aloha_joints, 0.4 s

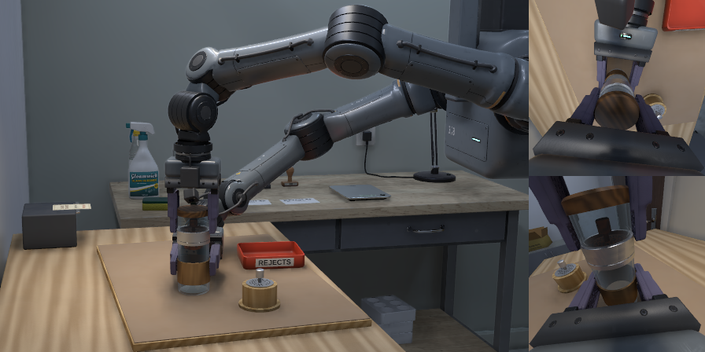R joints 66 20 -95 61 -2 38 -116, 623 86 1112, 13 98 -18, 99 -13 0, 60. L joints 109 1 -127 56 -70 36 -135, 622 81 1187, 0 0 -100, -98 18 0, 60. Torso joints 586. Base. Camera 660 1487 1544, -12 -98 -19, -99 12 1
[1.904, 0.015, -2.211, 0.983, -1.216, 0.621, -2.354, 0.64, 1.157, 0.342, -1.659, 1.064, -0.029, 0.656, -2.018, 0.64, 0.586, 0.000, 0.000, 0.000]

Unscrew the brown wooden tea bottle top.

[1.872, 0.029, -2.132, 0.949, -1.291, 0.562, -1.484, 0.53, 1.157, 0.345, -1.658, 1.069, -0.029, 0.648, -2.016, 0.54, 0.585, 0.000, 0.000, 0.000]
